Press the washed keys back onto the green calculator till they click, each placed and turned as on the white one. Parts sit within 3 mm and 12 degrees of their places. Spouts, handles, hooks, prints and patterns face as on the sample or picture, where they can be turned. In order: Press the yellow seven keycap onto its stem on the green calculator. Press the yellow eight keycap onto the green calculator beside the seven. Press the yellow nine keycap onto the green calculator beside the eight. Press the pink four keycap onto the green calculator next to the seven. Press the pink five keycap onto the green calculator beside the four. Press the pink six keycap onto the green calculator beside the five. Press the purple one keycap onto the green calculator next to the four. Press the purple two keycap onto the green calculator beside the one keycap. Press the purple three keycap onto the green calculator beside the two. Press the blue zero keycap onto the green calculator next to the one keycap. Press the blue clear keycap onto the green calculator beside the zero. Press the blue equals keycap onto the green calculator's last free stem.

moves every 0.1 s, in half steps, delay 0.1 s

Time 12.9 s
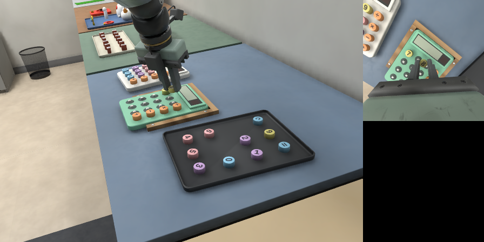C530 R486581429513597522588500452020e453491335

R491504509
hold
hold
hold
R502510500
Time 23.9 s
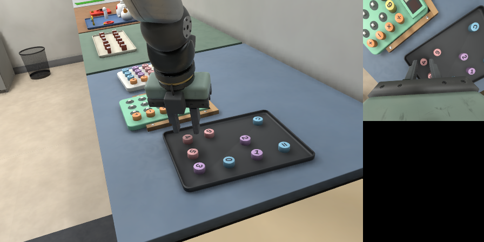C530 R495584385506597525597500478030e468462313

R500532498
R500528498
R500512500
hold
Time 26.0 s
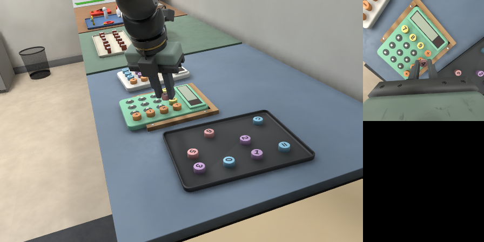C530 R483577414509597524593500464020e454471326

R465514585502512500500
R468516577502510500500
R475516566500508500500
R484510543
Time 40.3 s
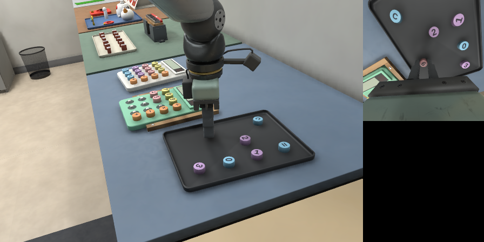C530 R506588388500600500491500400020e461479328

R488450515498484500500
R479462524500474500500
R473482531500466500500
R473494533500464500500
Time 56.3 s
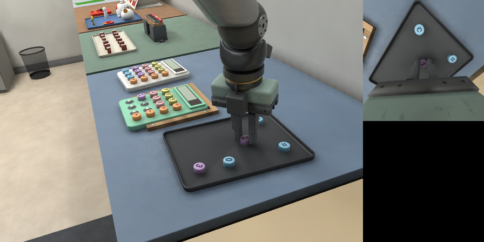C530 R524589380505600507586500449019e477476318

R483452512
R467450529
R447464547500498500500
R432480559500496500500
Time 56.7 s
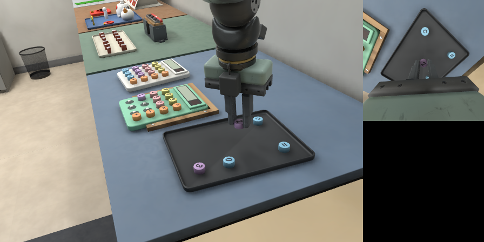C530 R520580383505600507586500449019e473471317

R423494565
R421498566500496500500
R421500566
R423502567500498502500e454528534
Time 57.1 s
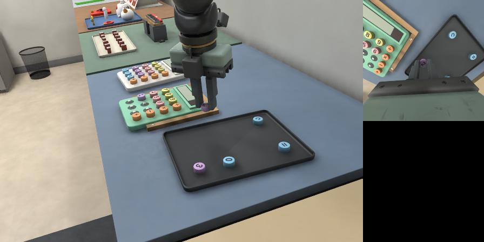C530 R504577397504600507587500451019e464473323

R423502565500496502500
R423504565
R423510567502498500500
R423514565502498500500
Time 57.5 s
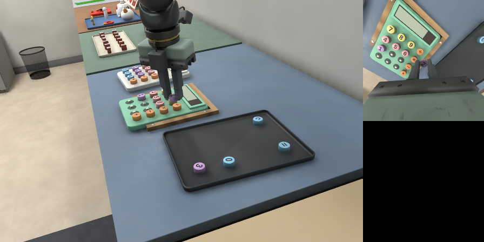C530 R486577411503600507588500453019e455481331

R432516558500496500500
R443516549
R463512532
R480506516
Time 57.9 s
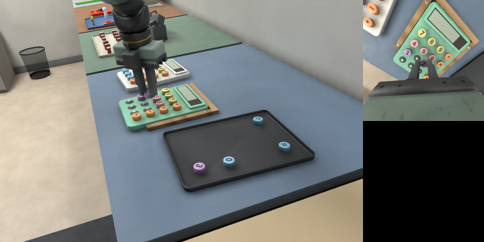C530 R471581424503600507589500455019e448493337

hold
hold
hold
R500510500500500498500
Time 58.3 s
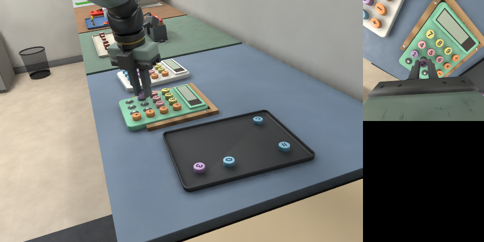C530 R469581426503600507589500455019e447495338

R500520500
R500520500
R502514500
R500514498
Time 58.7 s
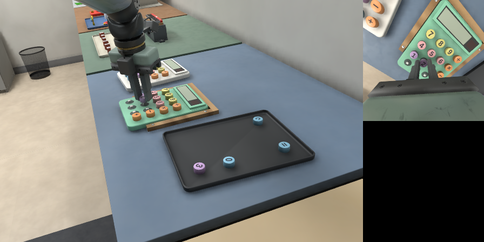C530 R469585426504600507589500455019e446497338

R498518496
R500526496498498500500
R500526496
R500528496
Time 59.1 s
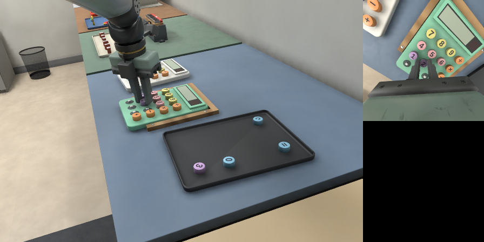C530 R468586426504600508589500455019e446498339

hold
hold
R500516498
R502506500500500500500
R502502500
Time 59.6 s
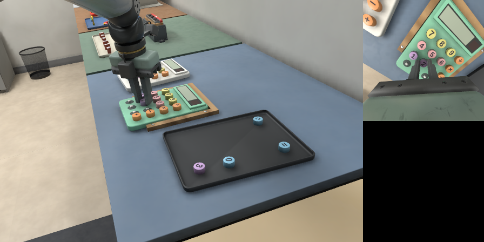C530 R468586426504600507590500456019e446498339

R502500500500500500510
R502500502500500500507
hold
hold
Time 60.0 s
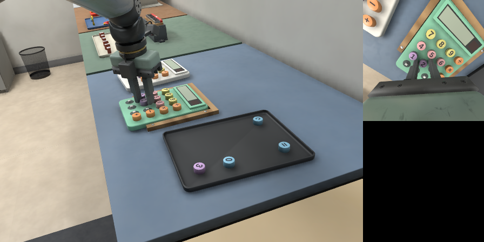C530 R469587426504600508590500455026e447498339

R498498500
R500486500
R502472496500502500500
R510464481500508500500
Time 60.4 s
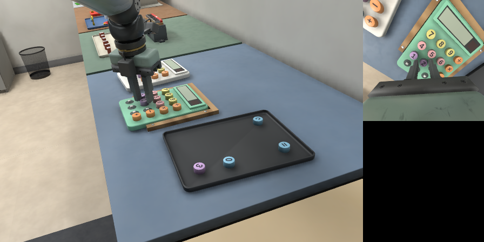C530 R469584426504600508589500455026e447497338

R518462462498514500504
R530472437498522502500
R541486416498528502500
R543496408498532502500
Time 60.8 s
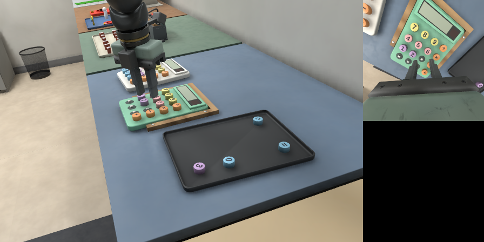C530 R474578415504600506583500444030e447484334

R541500408496534504500
R545500408496532504500
R545500408498532502500
R541502408498534502500
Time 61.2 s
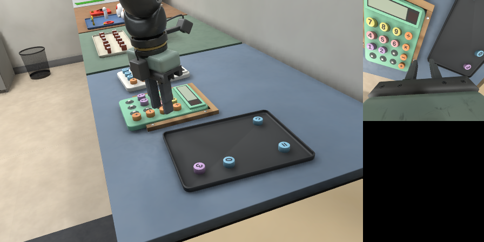C530 R484577395503600504566500425030e450469326

R543506408496532504500
R545514408498532504500e517476476
R543522410498532504500
R538526419498528502500
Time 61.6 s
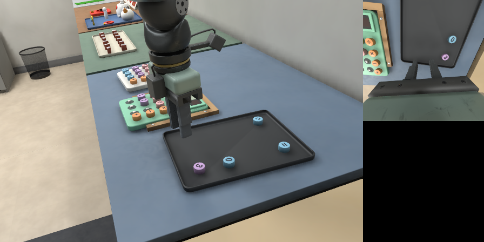C530 R494580374502600502545501411030e454461318

R535526431498524502500
R521516456500516502500
R510508479500508502500
R505504492
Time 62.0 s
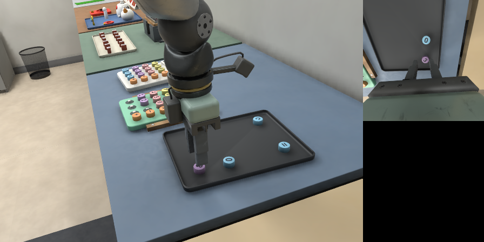C530 R500584361500600501530501405030e458459315

hold
hold
hold
R498508500
R496516498498502500500
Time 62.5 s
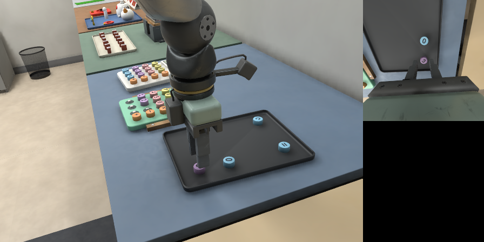C530 R500585361500600501530500404030e459459315

R498520498
R498520500
R500514500
R500506500
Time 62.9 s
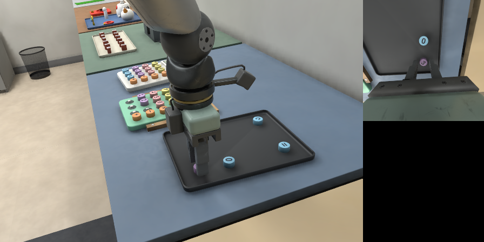C530 R499589360500600500529500404030e460461317

R500502500
R500502500500500500470
hold
hold
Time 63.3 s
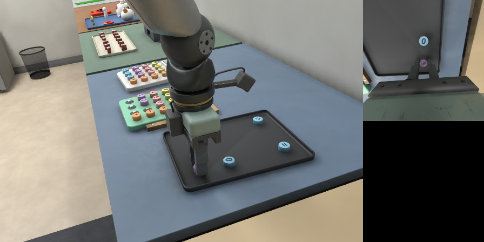C530 R499590360500600500529500404020e460462317

hold
R500496500
R500480500
R498462504500498500500
R490450517500492500500
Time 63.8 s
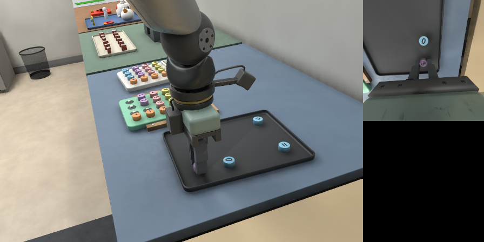C530 R499589360500600500529500404019e459461316

R482450534500486500500
R472464556500478500500
R465482573500470500500
R460496580498468500500
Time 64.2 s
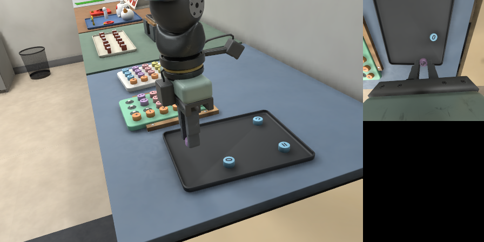C530 R496578368500600500539500408019e455458315

R458500580500468500500
R460500580500468500500
R462500581500466500500
R460504582502466500500
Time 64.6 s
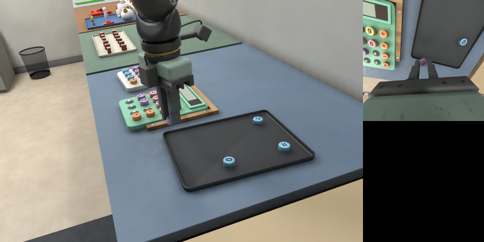C530 R487577386500600499561499420019e453465322

R460506580502468500500
R460510580500468500500
R460514580500468500500
R465518573502470500500
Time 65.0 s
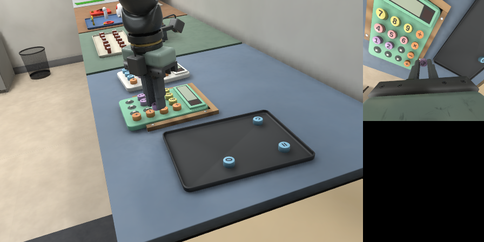C530 R478578404500600499579499439019e451476330

R470516559502476500500
R480512538500484500500
R490506521500492500500
R497502508
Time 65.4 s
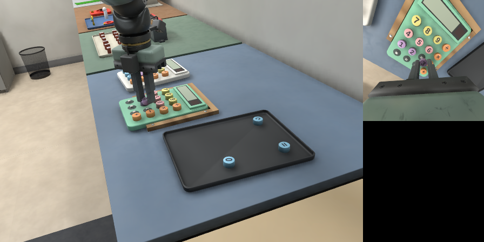C530 R471581417501600499589499454019e449490336

hold
hold
R502508498
R502518498502500502500
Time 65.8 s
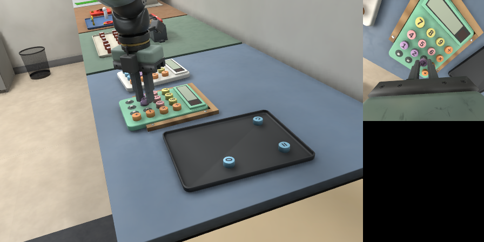C530 R471582418500600500589499455019e449491336

R500520500
R500516500
R498516498
R498518496498500500500
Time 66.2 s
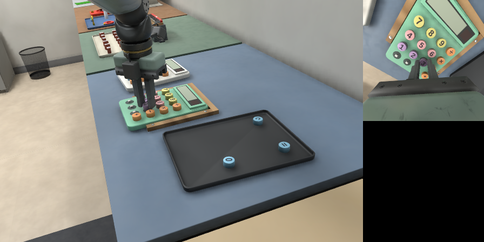C530 R471586418499600500589501455019e450493337

R498520496
R498526496
R498528496
hold
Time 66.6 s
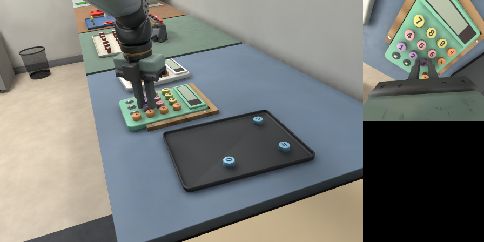C530 R471586418500600500589500455020e450494337

hold
R500516498
R500506500500500500500
R500504500
R500502500500500500510
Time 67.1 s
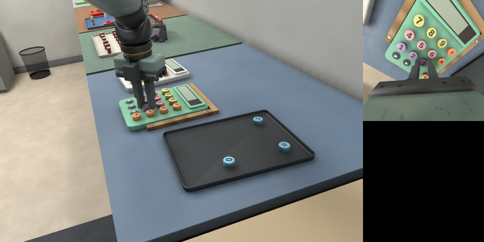C530 R471586418500600500589500455020e450493337

R500500500500500500507
hold
hold
R500498500
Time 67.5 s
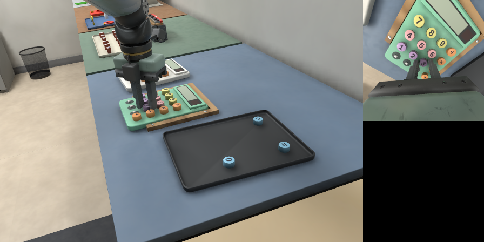C530 R471586418500600501589500455027e450493337

R500486500
R502472496
R514464483500502500500
R525464468502506498504
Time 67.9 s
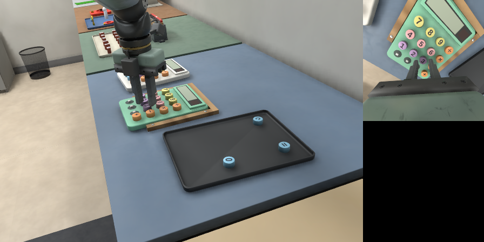C530 R471582417500600500589500455027e450491336

R541474448504512498500e505430470
R553486431504514498500
R562494424504514496500
R562500422504516496500
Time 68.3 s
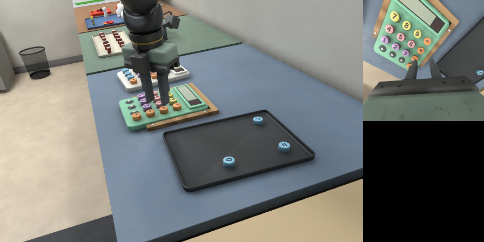C530 R481578404502600504585500448031e452477330

R560500424504516496500
R560500424504516496500
R560502424504516496500
R560506424504514496500
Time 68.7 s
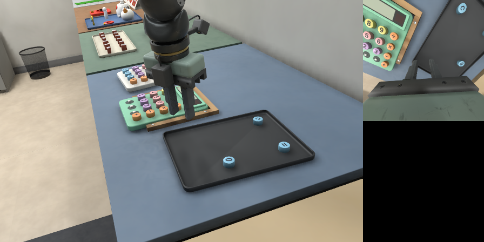C530 R495578387505600507578500437031e456465321

R560514424505514494500
R558522425505516494500
R553526433502514496500
R546526442502512496500
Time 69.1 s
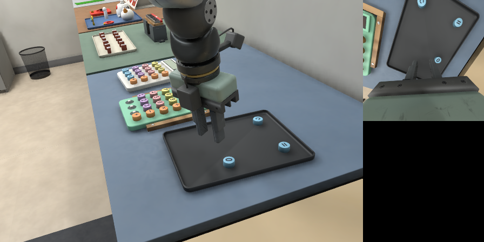C530 R506581372509599510571500430031e462460314

R528518463502508498500
R514508481
hold
hold
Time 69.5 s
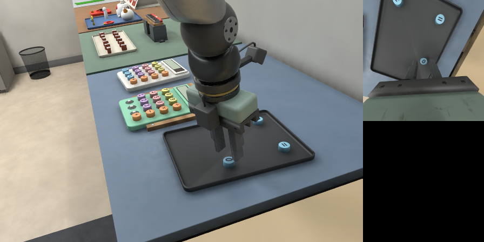C530 R514585363511599511567501426031e467459311

hold
hold
R500516500500502498500
R498530500
R498526500
